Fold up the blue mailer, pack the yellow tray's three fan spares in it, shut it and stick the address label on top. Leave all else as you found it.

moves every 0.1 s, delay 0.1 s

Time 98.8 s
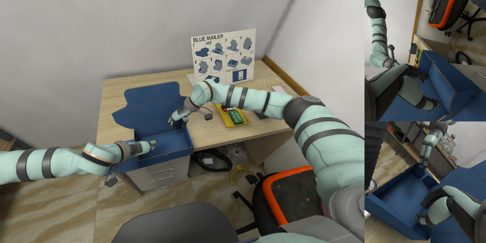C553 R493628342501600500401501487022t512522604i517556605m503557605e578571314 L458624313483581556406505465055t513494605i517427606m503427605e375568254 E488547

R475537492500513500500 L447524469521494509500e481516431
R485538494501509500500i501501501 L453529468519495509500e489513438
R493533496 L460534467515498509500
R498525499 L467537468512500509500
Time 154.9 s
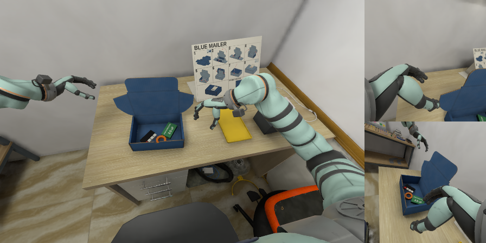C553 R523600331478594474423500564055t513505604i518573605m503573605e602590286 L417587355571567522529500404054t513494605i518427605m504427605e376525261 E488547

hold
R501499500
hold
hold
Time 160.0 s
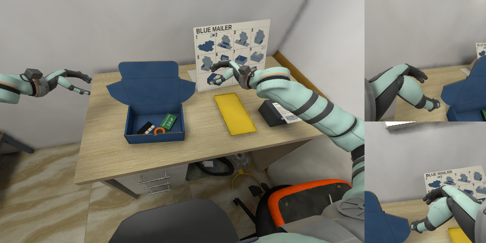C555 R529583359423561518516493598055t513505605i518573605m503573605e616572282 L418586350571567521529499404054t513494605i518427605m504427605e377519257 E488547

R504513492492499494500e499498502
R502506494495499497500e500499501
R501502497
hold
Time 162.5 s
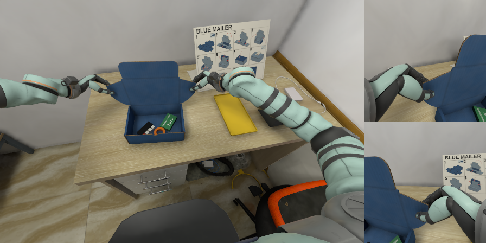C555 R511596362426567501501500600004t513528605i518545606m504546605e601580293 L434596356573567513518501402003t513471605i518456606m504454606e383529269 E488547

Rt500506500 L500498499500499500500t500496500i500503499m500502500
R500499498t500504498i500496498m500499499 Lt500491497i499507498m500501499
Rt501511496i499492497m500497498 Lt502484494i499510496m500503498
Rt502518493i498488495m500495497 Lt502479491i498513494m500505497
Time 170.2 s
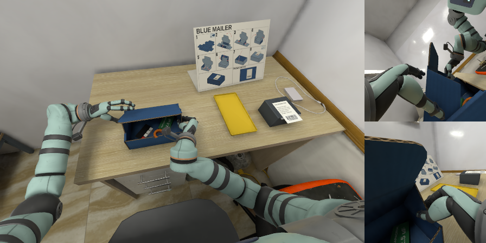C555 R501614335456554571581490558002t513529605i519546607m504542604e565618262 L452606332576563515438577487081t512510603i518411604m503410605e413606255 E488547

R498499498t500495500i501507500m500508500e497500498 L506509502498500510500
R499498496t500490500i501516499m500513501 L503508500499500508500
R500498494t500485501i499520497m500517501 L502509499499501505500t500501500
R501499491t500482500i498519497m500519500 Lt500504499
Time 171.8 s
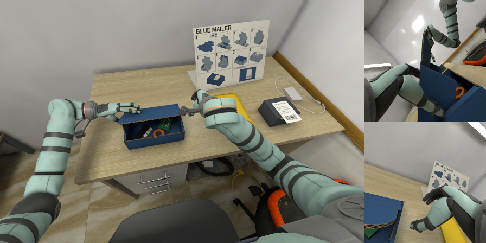C555 R510592338473594518507483598053t513506605i518572605m504572605e574600292 L453609333565575513426566485081t513508604i517412605m503410605e411605256 E488547

R469457475487462481500e496426563
R461471476490461487500e486448541 Lt500513495i501502501
R453487477493459495500 Lt500514494i501501501
R446501477496460500500
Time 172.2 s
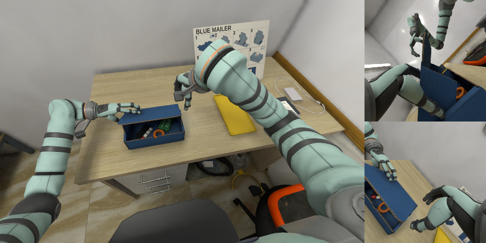C555 R496578327494600495449501586053t513506605i518572605m504572605e566581310 L453609333564575513426566485081t513509604i518413605m503410605e411605256 E488547

R443510478499463501500e445527486
R444517478500467502500 Lt499514493i501500500
R450518479500471502500e464515486 Lt499515493
R468513486501481502500e484503495
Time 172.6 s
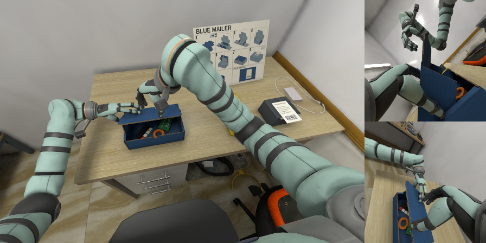C555 R473582318498600492412502547053t513506605i518572605m504572605e546588305 L453609333564575513426566485081t513509604i518413605m503410605e412605256 E488547

R485506493500492501500e496500499 Lt500511495i501500500
R495502497499498501500 Lt500510496
Lt500501500
Lt500492504i500501500
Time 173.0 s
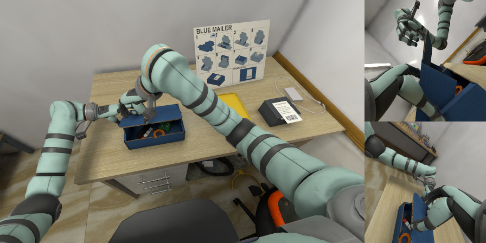C555 R467584315498600492406501535053t513506605i518572605m504572605e545588304 L454611333565575513427567485081t512522599i519411604m503410605e412605255 E488547

Lt500491504i499501500
Lt500490504
Lt501490504
R502500499 Lt500490504
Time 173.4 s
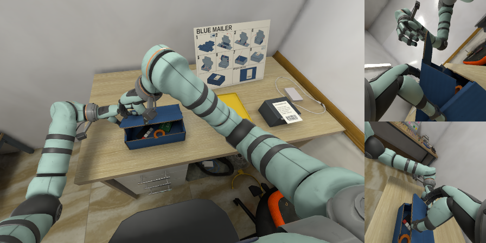C555 R467584315498600492406501535053t513506605i518572605m504572605e545588304 L454611332566574513427567485081t513515602i517412605m503410605e413605255 E488547

hold
Lt500493503i501498500
hold
Li501498499
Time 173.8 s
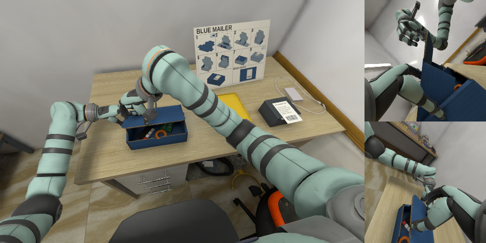C555 R467585315497600492406500535053t513506605i518572605m504572605e545588304 L454611332566574513427567485081t513509604i517412605m503410605e413605255 E488547

Li501499500
L501498499500500499500t499498501
L499492499501501496500t499499500
Rt500501499 L498485498502502493500t499501500i500501500
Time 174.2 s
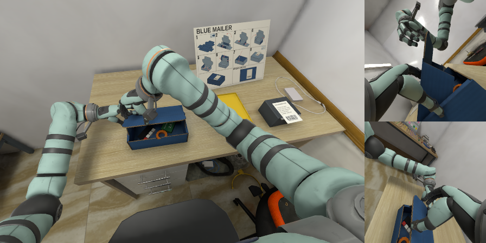C555 R467585315498600492406501535053t513506605i518572605m504572605e545588304 L454610332568572513429569486081t513506605i519410604m503410605e412605255 E488547

L501486498501502493500t500503499i499501500
L505492498501501494500t500504499
L507498498t500503499
L506502499
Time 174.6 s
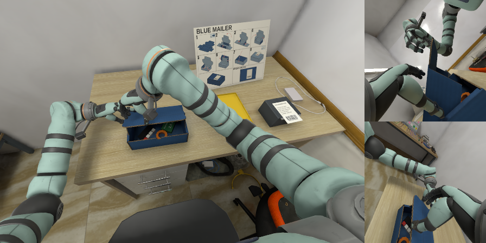C555 R467585315498600492406501535052t513507604i518572605m504572605e545588304 L455606332574566513435575489081t512509604i518411604m503410605e413605255 E488547

R501499499t499500501 L505505499499500504500
L504507499499500508500
L503507500499500507500
L502507500499500505500
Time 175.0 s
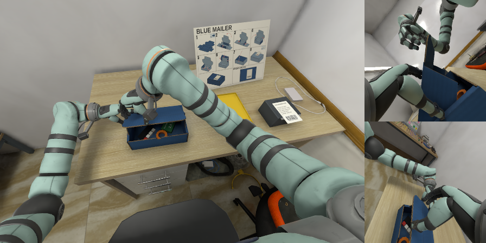C555 R467585315498600492406501535052t512507605i518572605m504572605e545588304 L456609332568572512429569488081t513509604i518411604m503410605e413605256 E488547

Rt500499500 L502506500499500503500t500502499
L502505500t500505499
Lt501506498
Lt501507498
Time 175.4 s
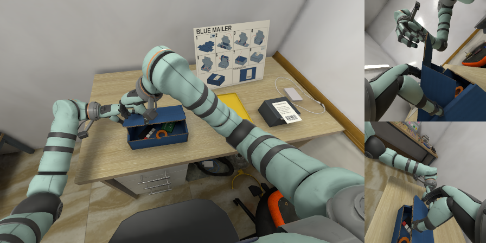C555 R467585315498600492406501535053t513507605i518572605m504572605e545589305 L456610333565575512426566487081t513506604i518411604m503410605e413605256 E488547

Lt500508497
Rt500500499 L503504499t500509497
Lt500510497
Lt502510497
hold
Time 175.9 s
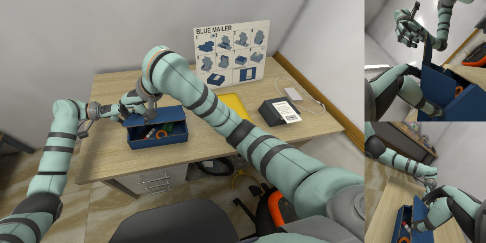C555 R467585315497600492406501535053t513507604i518572605m504572605e545589305 L456610333565575512426566487081t512507604i518411604m503410605e412605256 E488547

Lt501509497
Rt500500501 Lt503508497
hold
Lt502508497
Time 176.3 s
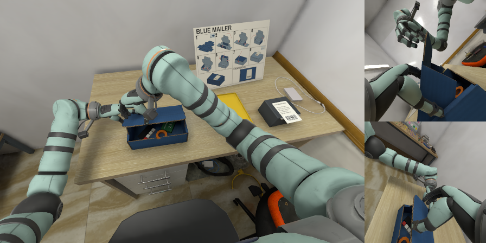C555 R467585315497600492406501535052t513507605i518572605m504572605e545589305 L456610333565575512426566487081t513507604i518411604m503410605e413605256 E488547

Lt503509497
Lt501509496
Lt503509496
Lt502510496
Rt499499500 Lt502510496
Lt501510496
Lt499511495
Rt499499499 Lt502511495
Lt501512495
Lt503512495
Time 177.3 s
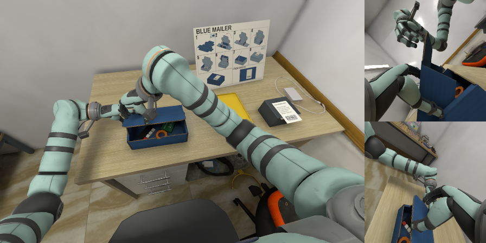C555 R467585315497600492406501535053t512506604i518572605m504572605e545589305 L456610333566575512427567487081t512508603i518411604m503410605e413605256 E488547

hold
Lt499512495
Rt500501500 Lt502513495
Lt501514495
Lt502514495
Lt501514494
Rt501500501 Lt499513494
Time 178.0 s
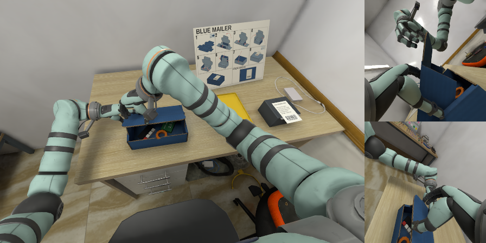C555 R467585315497600492406500535053t512506604i518572605m504572605e545589305 L456610333566575512427567487081t513509603i518411604m503410605e412605256 E488547

Lt502514494
Lt500514493
Lt501514493
R501501498 Lt502515493
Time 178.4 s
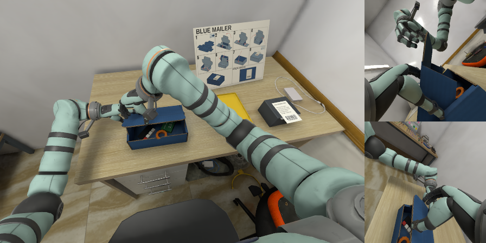C555 R467585315497600492406500535052t513507605i518572605m504572605e545589305 L456610333566575512427567487081t513510603i518411604m503410605e413605256 E488547

R506504494500502500500 Lt503515493
R510507491500504500500
R508506492 Lt499496503
R504504494 Lt498489506
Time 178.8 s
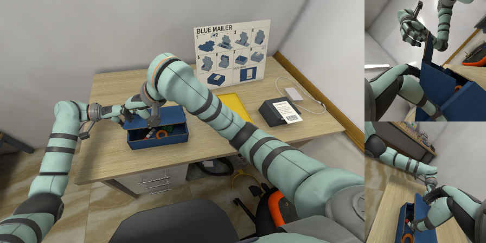C555 R470587312497600492408501539052t513507605i518572605m504572605e549591303 L457611332566574512427567487081t515522598i517410604m503410605e413605255 E488547

R502502495 Lt498489506
R501502496 Lt499493503
R501503496 Lt499494502
R501504495501500500500 Lt499495502
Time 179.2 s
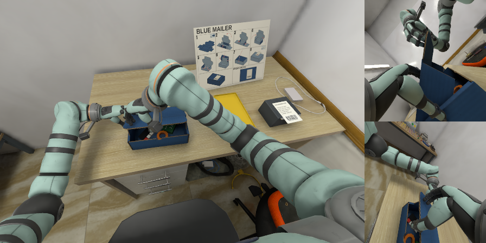C555 R470589311497600492408500539052t513507605i518572605m504572605e549592302 L456611332566574512427567487081t513513602i517411604m503410605e413605255 E488547

R501506494
R502509492502500499500 Lt499496501
R503515488503500498500
R503522485503500498500i500500501
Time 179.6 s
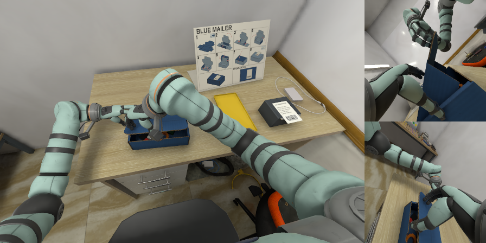C555 R471594307498600495408500539053t513507605i518572605m504572605e551596299 L456611332566574512427567487081t513510603i517411604m503410605e413605255 E488547

R503524484504500498500t500498500
R503525485504500498500t500503500i500496501m499498500e505519480
R502526487503500499500t500510499i500492499m500496499 Lt500499501
R502527490503500499500t501518498i500487499m500494499
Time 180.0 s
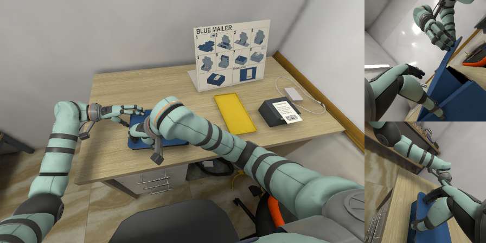C555 R472605302500600501408500539048t513509605i518570606m504570605e553604290 L456611332566574512427567487081t513508604i517411604m503410605e413605255 E488547

R503528491503499499500t501518497m500495499
R503527492502499499500t499492500i500506500m500504501 Lt499501500
R502523495i500511500
R501519498t499485501i500513500 Lt500501500
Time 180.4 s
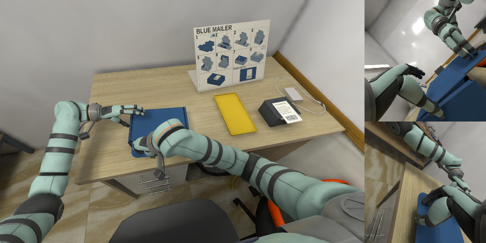C555 R472617299501600504408500538043t513513604i517569605m504570605e557608284 L456611332566574512427567487081t512510604i517411604m503410605e413605255 E488547

R500518501
R500519505i500501500 Lt501501500
R500519509i500498500m499505501
R500516510i500497500m499504501 Lt500501500
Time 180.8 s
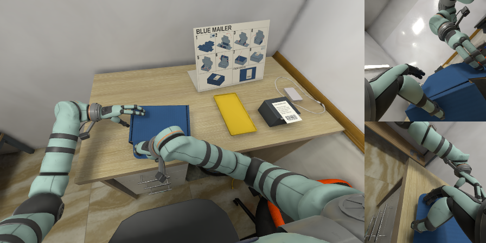C555 R472625301501600504408500538053t513507604i517574605m504572605e560609282 L456611332566574512427567487081t513510603i517411604m503410605e413605256 E488547

R500512507
R500512502
R501512497
R501509496502501499500
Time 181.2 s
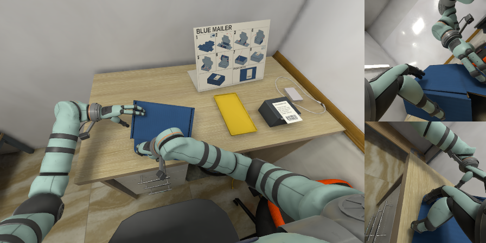C555 R472631302502600503408500538054t513507604i517572605m503574606e562610281 L456611332566574512427567487081t513511603i517411604m503410605e413605255 E488547

R500500499509501496500
R499492502515500493500m500499500
R498487503517500493500
R498486503514500494500
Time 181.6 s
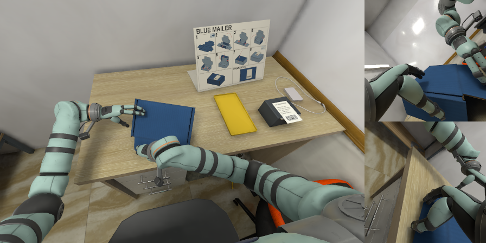C555 R471629303510597522408500539053t513507604i517572605m503573606e558610281 L456611332566574512427567487081t513511603i517411604m503410605e413605255 E488547

R499485503510500496500m500499500
R499484504508500497500
R499484505505500498500
R499485505502500499500
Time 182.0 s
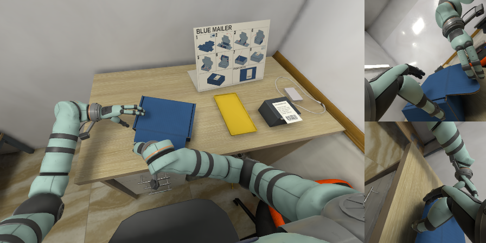C555 R471623306515593534408500539053t513507604i517572605m503572605e554610282 L456611332566574512427567487081t513511603i517411604m503410605e413605255 E488547

R500486507e497491514
R500486509499500501500e500487520
R499488511496500502500e500489516
R499491510494500502500
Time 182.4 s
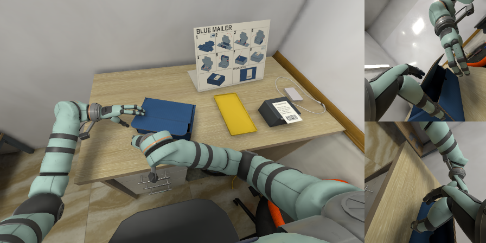C555 R470617310514594532408500539053t513507604i517572605m503572605e553606288 L456611332566574512427567487081t513511603i517411604m503410605e413605255 E488547

R500495506
hold
hold
hold
hold
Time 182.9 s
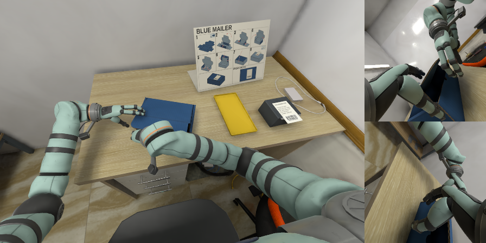C555 R470617311513595529408501539053t513507604i517572605m503572605e553605289 L456611332566574512427567487081t513511603i517411604m503410605e413605255 E488547

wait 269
L500498499
R500499499500499500500 L499499499500499500500 B500501498
R498499499 L498499498 B499502495
R497498499500498500500 L497498498500499500500 B499502492
R497498498 L495498497500498500500 B499502491
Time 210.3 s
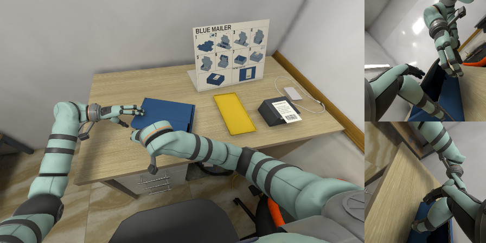C555 R469617311513595529407501538053t513507604i517572605m503572605e552604289 L456611332566574512428567486081t513511603i517411604m503410605e413605255 E488547

R497499499500498500500 L495498497500497501500 B499503489
R496499499500497500500 L494499497500497501500 B499504488
R495498498500497501500 L492499497501497500500e501503496 B499504486
R494498497500497501500 L491498496501497500500 B498504484
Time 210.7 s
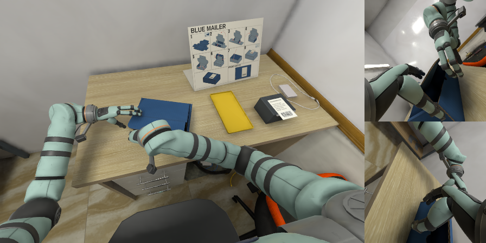C555 R467617311511595529406501534053t513507604i517572605m503572605e552604290 L453611331565574515428567483081t513511603i517411604m503410605e412607252 E488547

R494498498500497500500 L492498495500497500500 B498505482
R493498497500496500500 L492498495500497500500 B498505481
R492499497500496500500 L490499495500496500500 B498505480
R492499498500496500500 L489499495500496500500 B498506479
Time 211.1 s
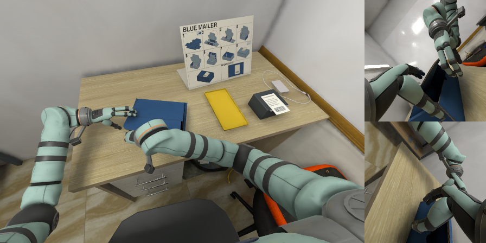C555 R464617310510595530404501529053t513507604i517572605m503572605e550603291 L448611330564574519429567480081t513511603i517411604m503410605e411608249 E488547

R492498497500496500500 L489498495500496500500 B497507478
R492499497500496500500 L489499494500496500500 B497507478
R492499496500495501500 L489499493500496500500 B498506477
R492498496500495501500 L489498493500495500500 B498506476
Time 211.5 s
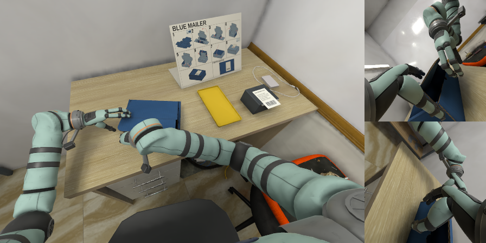C555 R460617309508595530403501523053t513507604i517572605m503572605e548601292 L443611328563574523430567475081t513511603i517411604m503410605e409609245 E488547

R493498497500496500500 L490499494500495500500 B497507476
R492498496500495500500 L490499493500496500500 B497507477
R491498495500495500500 L489498492500496500500 B498506477
R492499496500496500500 L489498493500495500500 B498506477
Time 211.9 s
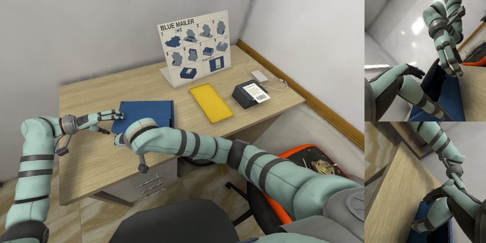C555 R456617308506595531401501516053t513507604i517572605m503572605e545600293 L438611325561574527432567470081t513511603i517411604m503410605e407610240 E488547

R493499497500496501500 L491499493500495500500 B497507477
R494498496501495501500 L491498493500496500500 B497506478
R493498495500496500500 L491498492500496500500 B498506480
R494499496500496500500 L492498493500496500500 B498506481
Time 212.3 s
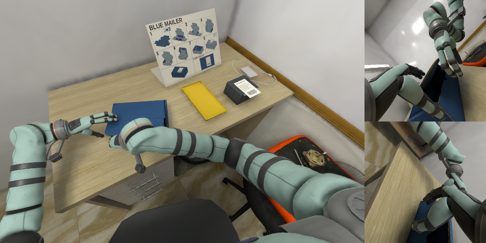C555 R452617307503595531400500509053t513507604i517572605m503572605e543599294 L433611322560574531435567466081t513511603i517411604m503410605e406611234 E488547

R494499496500496500500 L492499494500497500500e502502494 B498505481
R495498496500497500500 L493499494500497500500 B498504483
R497498497500497500500 L495498494500497500500 B499504485
R497498497 L496498494500498500500 B499504486
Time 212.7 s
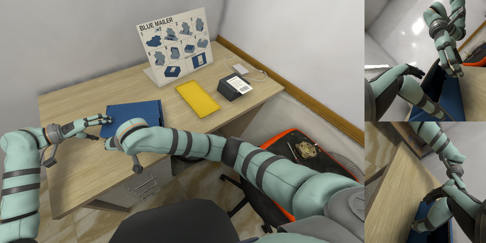C555 R450617305502595531400501504053t513507604i517572605m503572605e541598294 L429611320558574534437567462081t513511603i517411604m503410605e407612231 E488547

R496498497500498501500 L496498496500498500500 B499504487
R497499497500498501500 L496499496500498500500 B499503490
R498499497500498500500 L497499496500498500500 B499502492
L499498497 B499502494
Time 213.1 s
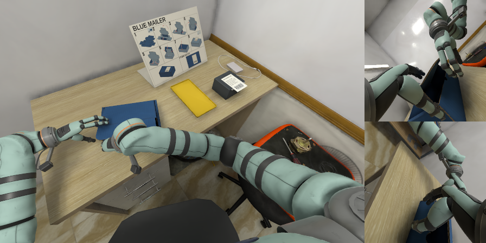C555 R448617304501595531400500501053t513507604i517572605m503572605e540598295 L427611318557574536438567460081t513511603i517411604m503410605e407612228 E488547

R500498499500499500500 L500498498 B499501495
R500498499
hold
hold
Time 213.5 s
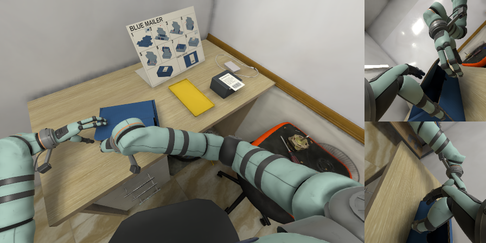C555 R447617304500595531400501500053t513507604i517572605m503572605e539597295 L427611318557574536438567459081t513511603i517411604m503410605e406612228 E488547

hold
hold
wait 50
R502489492499502500500e500491509 L497495507500505500500
R503479484497504501500e498481518 L493492515500509500500
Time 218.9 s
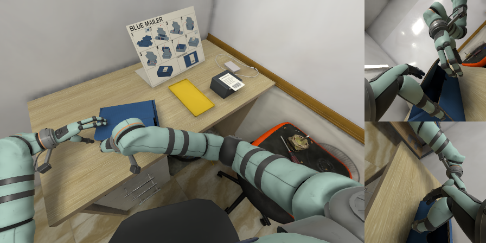C555 R447616304501595531400501500053t513507604i517572605m503572605e539596296 L426611318557574536438567460081t513511603i517411604m503410605e405611230 E488547

R502476484493510502500e495477519 L493492519500510500500
R501476488489517502500e492476517 L495493519500511501500
R500476493487519502500e491474517 L498494520500511501500
R498479498488517502500e492479513 L502495521500510500500
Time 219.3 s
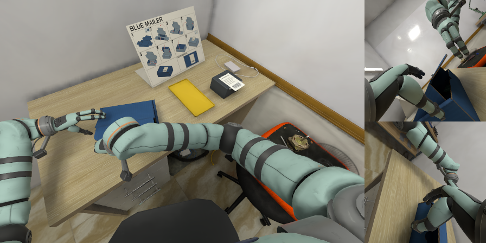C555 R448607297503598519402499519053t513507604i517572605m503572605e537585304 L424609326562574526432567471081t513511603i517411604m503410605e400603245 E488547

R497483509490510502500e496486509 L504496521501510500500
R496487519492504502500e502485510 L504496520501510501500
R495491526493501503500e505482512 L503497512500506501500
R495492527494500503500 L502498503500502501500
